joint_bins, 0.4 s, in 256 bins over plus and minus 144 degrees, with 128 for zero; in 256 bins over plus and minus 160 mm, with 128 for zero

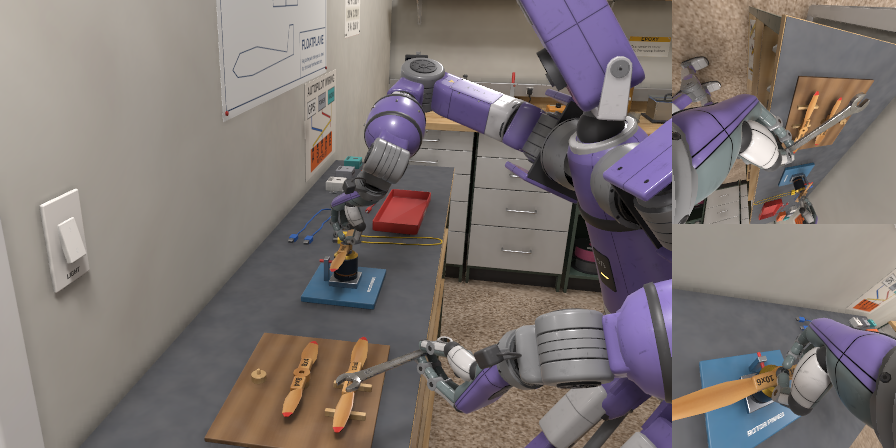R joints 142 48 -124 124 70 -95 137, 460 -251 104, 0 0 -100, 44 -90 0, 2, tips 19 34 106, 19 58 107, 6 44 65, -10 42 58. L joints 76 98 -66 122 -42 39 -71, 420 244 150, 43 -90 0, 0 0 100, 0, tips 16 -40 124, 24 -54 125, 6 -53 124, -10 -38 58. Torso joints 419. Base. Camera 623 916 583, -11 -93 -35, -99 12 1

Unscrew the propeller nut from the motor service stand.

128 146 129 134 114 150 84 0 127 131 127 128 126 127 128 128 127 128 129 126 128 128 128 128 128 128 128 0 128 128 128 128 128 128 128 128 128 128 128 128 129 128 128 128
